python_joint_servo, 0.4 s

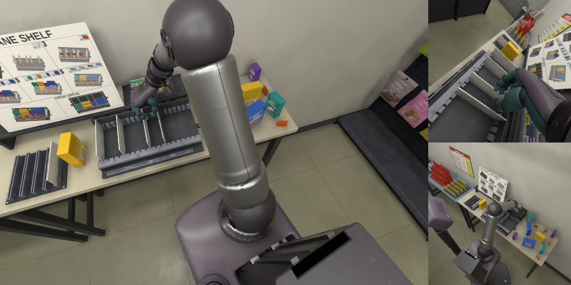R joints -3 34 -5 94 48 59 -114, 533 112 109, 2 0 -100, 9 100 0, 13, tips 15 33 124, 24 60 125, 6 61 125, -10 40 66, -21 39 60. Torso joints 704. Base. Camera 2 122 694, 45 -24 -86, -47 -88 0
arm.servo_j([-0.056, 0.591, -0.084, 1.636, 0.841, 1.030, -1.991])
arm.gripper.move(0.013)
arm.move_thumb(0.015, 0.033, 0.124)
arm.move_index(0.024, 0.060, 0.125)
arm.move_middle(0.006, 0.061, 0.125)
arm.move_ring(-0.010, 0.040, 0.066)
arm.move_little(-0.021, 0.039, 0.060)
torso.move(0.704)
base.move(0.000, 0.000, 0.000)

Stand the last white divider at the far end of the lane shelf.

arm.servo_j([-0.258, 0.634, -0.046, 1.563, 0.865, 0.890, -1.780])
arm.move_thumb(0.014, 0.032, 0.125)
